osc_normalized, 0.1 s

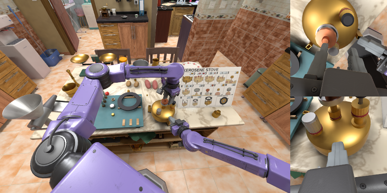R 490 71 94, 57 67 -47, 77 -64 1, 0. L 538 130 203, 1 0 -100, -51 -86 0, 39. Base. Head 31 49. Camera 114 39 703, 56 34 -75, 51 -86 0

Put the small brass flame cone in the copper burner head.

[0.000, 0.000, 0.000, 0.000, 0.000, 0.000, 1.00, -0.047, 0.035, -0.044, -0.002, 0.000, 0.235, 0.16, 0.000, 0.000, 0.000, 0.000, 0.000]
